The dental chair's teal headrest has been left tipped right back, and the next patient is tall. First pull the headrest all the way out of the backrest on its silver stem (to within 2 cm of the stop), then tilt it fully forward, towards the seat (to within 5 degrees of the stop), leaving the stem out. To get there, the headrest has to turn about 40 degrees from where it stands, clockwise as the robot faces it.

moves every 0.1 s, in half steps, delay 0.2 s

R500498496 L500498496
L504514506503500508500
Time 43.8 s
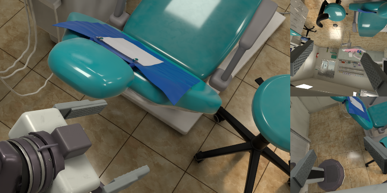C563 R638608257433564538552503586104e710587178 L498618292563564544445496584104e451594201

L510538523509502523500
L514556537512504535500
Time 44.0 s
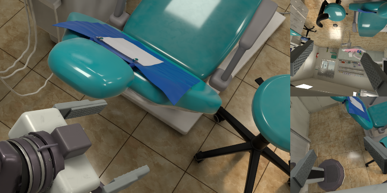C563 R638608257433564538552503586104e710587178 L498618292563564544445496584104e451594201

R502500498 L515560543511504539500
L515562543511502539500
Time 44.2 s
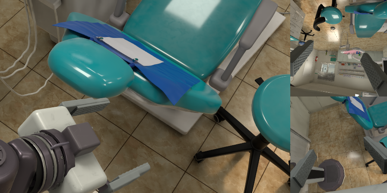C563 R638607257433564538552503586104e709587178 L499623295558568546447488584104e451594202

L513562541514502537500
L511560543513502539500
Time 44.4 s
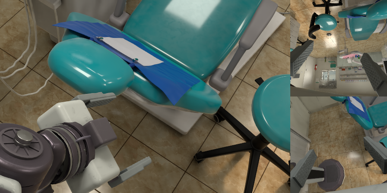C563 R638608257433564538552503585104e709587178 L501631301546574548451476584104e451592209

L511560543513502539500
L513560545513502539500e507500573
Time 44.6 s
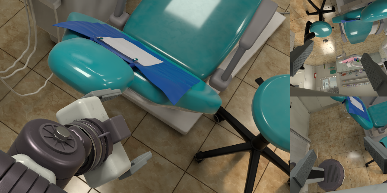C563 R638608257433564538552503586104e710587178 L502638306537578551456466583104e451591214

L513560545513502539500e511506579
L511560547513502539500e516506585
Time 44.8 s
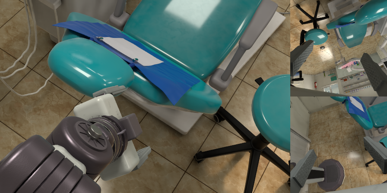C563 R638608257433564538552503585104e710587178 L503644311527580554462457582104e452591221

L511560547513502539500e522512592
L511560549513502539500
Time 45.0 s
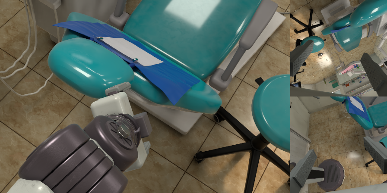C563 R638608257433564538552503585104e710587178 L504648314519580557467451581104e452591225

L511560549513502539500
L509560549513502539500
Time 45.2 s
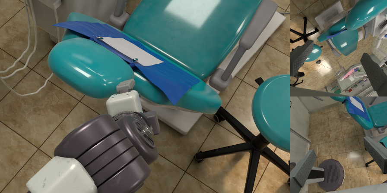C563 R638608257433564538552503585104e709587178 L506656321507579561477442578104e456593238

L509562551513502541500
L508564555513502541500
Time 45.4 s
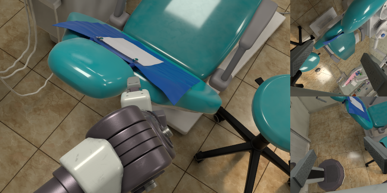C563 R638608257433564538552503585104e709587178 L507662326497577564485436576104e459596247

L508564559513502539500
L506566563513502539500
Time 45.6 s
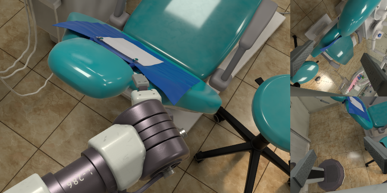C563 R638608257433564538552503585104e709587178 L507669332488573567495432573104e464600257

L502568566513502539500
L499570568512502537500
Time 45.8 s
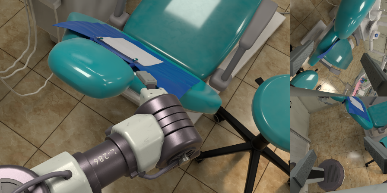C563 R638608257433564538552503585104e710587178 L508676338479568570505429570104e470606265

L495570572510502533500
L487562569508502525500
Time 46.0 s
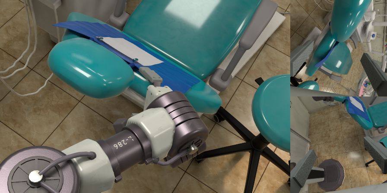C563 R638608257433564538552503585104e710587177 L508683346471562573515428567104e475612271

L480552563507502517500
L476538553
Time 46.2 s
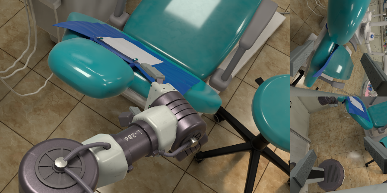C563 R638608257433564538552503585104e710587177 L508688351467558574521428566104e477615273

L479530545
L481522537
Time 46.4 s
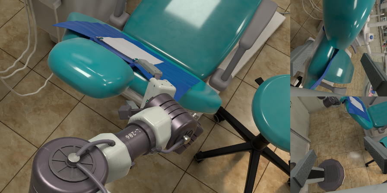C563 R638608257433564538552503585104e710587177 L505695359464555575525428564104e480620275

L486520531
L489512519
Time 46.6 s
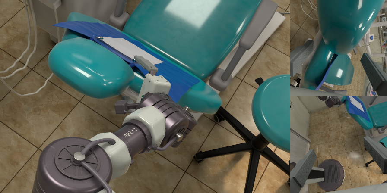C563 R638608257433564538552503586104e710587177 L503697363465555576525427564104e482621275

L495504508
hold
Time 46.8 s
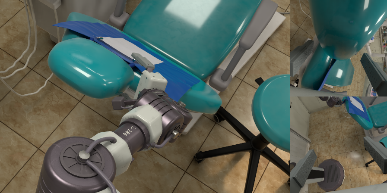C563 R638608257433564538552503585104e710587177 L502699365465555576525427564104e482622276

hold
hold
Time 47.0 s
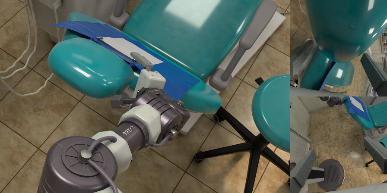C563 R638608257433564538552503585104e710587177 L502699366465555576525427564104e482622276

hold
L502496496
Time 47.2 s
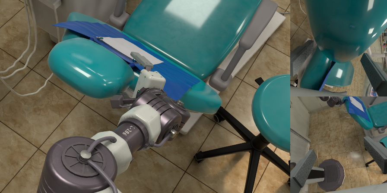C563 R638608257433564538552503586104e710587177 L502699366465555576525427564104e482622276

hold
hold
L500496496500500500460
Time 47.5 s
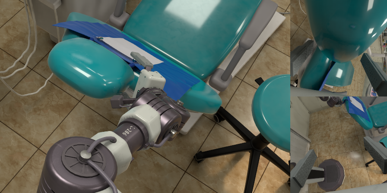C563 R638608257433564538552503586104e710587177 L502699366465555576525427564104e482622276

L500496496500500500460
L500496496500500500460
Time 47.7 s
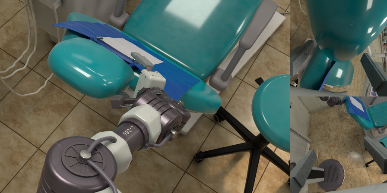C563 R638608257433564538552503586104e710587177 L502699366465555576525427564104e482622276

L500498496500500500460
L500498498500500500460
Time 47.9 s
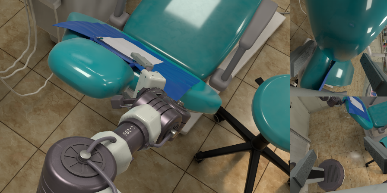C563 R638608257433564538552503586104e710587177 L502699365465555576525427564098e482622276

L500498498500500500465
hold
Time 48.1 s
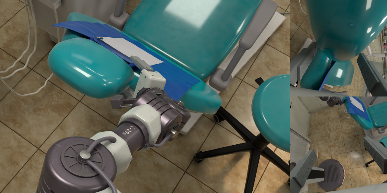C563 R638608257433564538552503586104e710587177 L502699365465555576525427564076e482622276

hold
hold
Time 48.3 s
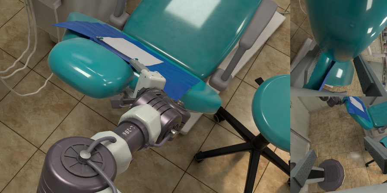C563 R638608257433564538552503586104e710587177 L502699365465555576525428564060e482622276

hold
hold
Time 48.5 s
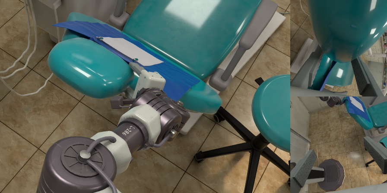C563 R638608257433564538552503586104e710587177 L502700365465556576525428565056e482622276

L492484495
L485474491
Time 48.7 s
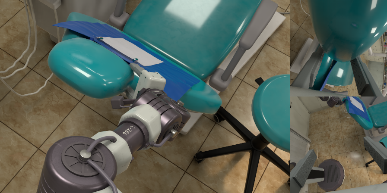C563 R638608257433564538552503585104e710587177 L502700365466556575525428565052e483622276

L477464484504498502500
L470450476
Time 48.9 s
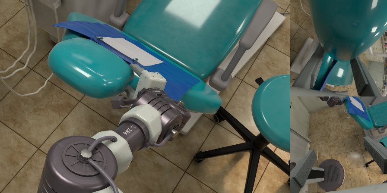C563 R638608258433564538552504585104e710587177 L503700365466556575525428565052e482621275

L462434465
L455422457
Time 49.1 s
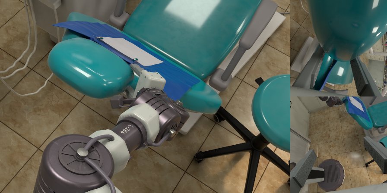C563 R638608259433564538552504585104e710587177 L503700365468557575525428565052e481620275

L453420457
L453422457
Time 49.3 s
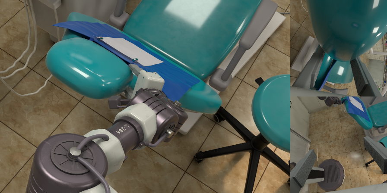C563 R639608259433564538552504585104e710587176 L501696362468557575525428565052e476616272

L455426461
L458432465
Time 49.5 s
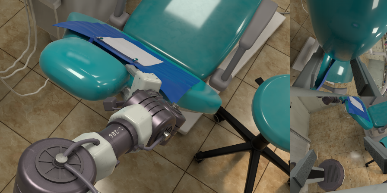C563 R638608258433564538552504586104e710587176 L499692360468558575525428565052e475614270

L460438469
L464442474
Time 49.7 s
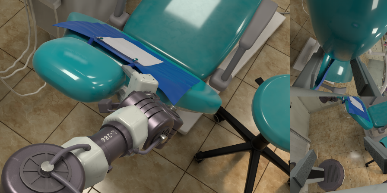C563 R638608258433564538552504586104e710587177 L497688356468558575525428565052e472611267

L467448478
L469452482
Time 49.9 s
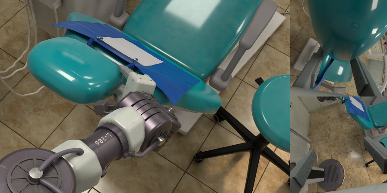C563 R638608258433564538552504586104e710587177 L495683353468558575525428565052e469607264

L473460486
L473464488
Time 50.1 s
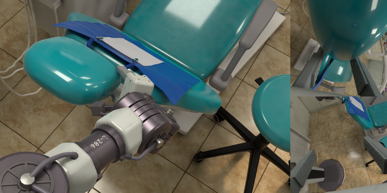C563 R638608258433564538552504586104e710587177 L494681352468558575525428565052e468606263

hold
hold
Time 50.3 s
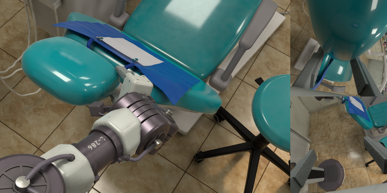C563 R638608258433564538552504585104e710587177 L494681352469558575525428565052e468606263

hold
L484474495508492507540
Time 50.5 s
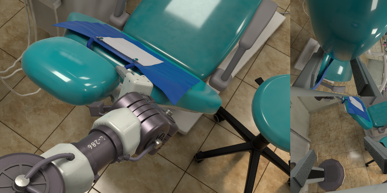C563 R639608258433564538552504585104e710587177 L494681352469558575525428565052e468606263

L494484500508492507540
L498490502506496506540
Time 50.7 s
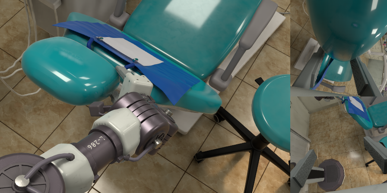C563 R639608258433564538552504585104e710587177 L494681352469558575525428565052e468606263

L496498500502500504538
L492492493502504500500
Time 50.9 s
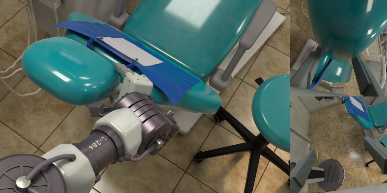C563 R638607257433564538552503586104e710587177 L493680351466556576523427564063e468607263

L481476483504508498500
L468462470506514496500
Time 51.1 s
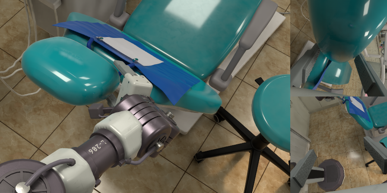C563 R638607256433564538552503586104e709587177 L492679351466555576524427564081e468607263

L456456463508516495500e455446427
L454460465508514495500
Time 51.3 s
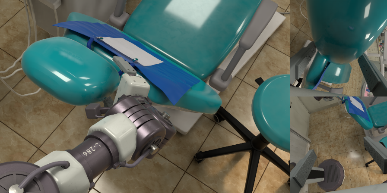C563 R638608258433564538552504585104e709587177 L491678350468554577525426562095e466605261

L458468475508512495500e483448457
L461478483506510496500e501430482
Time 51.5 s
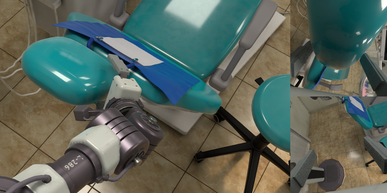C563 R639608258433564538552504585104e710587177 L487674347473553580528424559101e462599254

L460480491506512496500e522416507
L460478495506514496500e531416518
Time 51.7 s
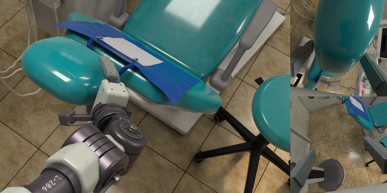C563 R638607256433564538552503585104e710587177 L482670344478551583529422555101e460590248

L460476497506514496500e531436522
L462478495506512494500e521462515
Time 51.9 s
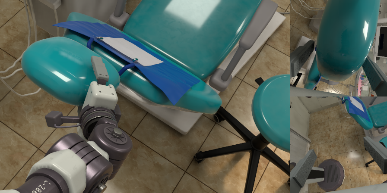C563 R638608257433564538552503586104e709587178 L477669344482549585530420553101e463581249

L468484496506510496500e513482511
L482490497504506498500
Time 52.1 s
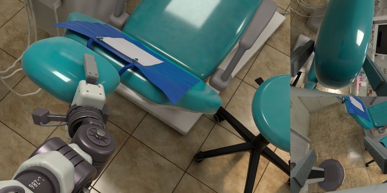C563 R638608258433564538552504586104e710587178 L474667344485548586531419551101e465578250

hold
hold
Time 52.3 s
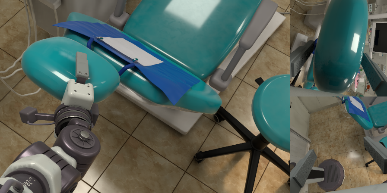C563 R638608257433564538552503585104e710587177 L471665344490547588532418547101e466576252

hold
L500498496500500500460
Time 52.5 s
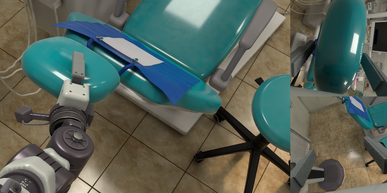C563 R638608257433564538552503585104e710587177 L470665344490546588532418547101e466576252

L500498494500500500460
L500498496500500500460
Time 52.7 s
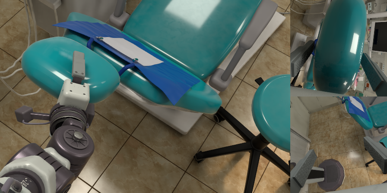C563 R638608257433564538552503586104e710587177 L470665344490546588532418547101e466576252

L500498496500500500460
L500498498500500500460
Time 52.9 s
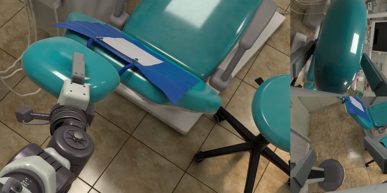C563 R638608257433564538552503586104e710587177 L470665344490546588532418547089e466576252

L502492498502500500460
L502492498502500500490
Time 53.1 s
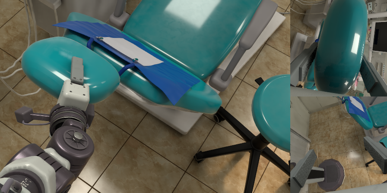C563 R638608257433564538552503586104e710587178 L470666343490547588532418548076e466576252

L502492498502500500490
L502490498500500500490
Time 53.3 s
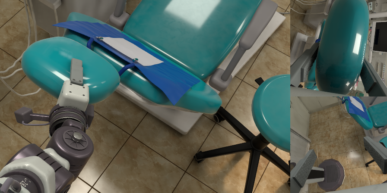C563 R638608257433564538552503586104e710587177 L470666343490547588532418548076e466576252

L506488504492500505500
L511486511481500515500
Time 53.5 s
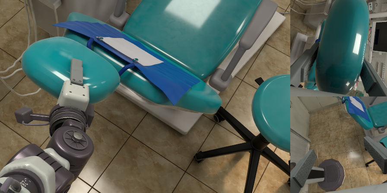C563 R638608257433564538552503586104e710587177 L470666344490547588532418548076e466576252

L517482517470500522500
L519480521464500526500
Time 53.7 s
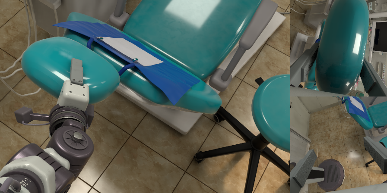C563 R638607257433564538552503586104e710587177 L470666344489549586533420550076e467574252

L520480523464502526500
L520482523464502526500
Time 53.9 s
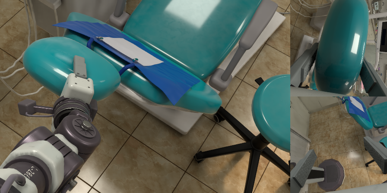C563 R638607257433564538552503586104e710587177 L471665346485557580538428558076e470571254

L522482524466504526500
L522482526468504526500
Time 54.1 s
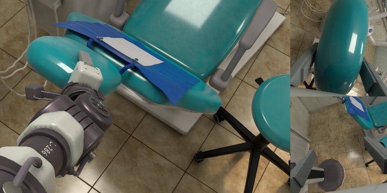C563 R638608257433564538552503585104e710587178 L473665348479566572543440567076e473569257

L522484526470504524500
L522488526470504524500
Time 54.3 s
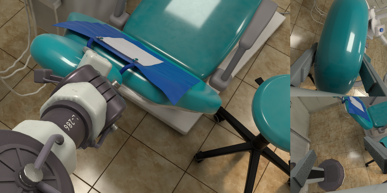C563 R638608257433564538552503585104e710587177 L474665350474573563548453574076e477570262

L522488526477504518500
L524490526485504513500
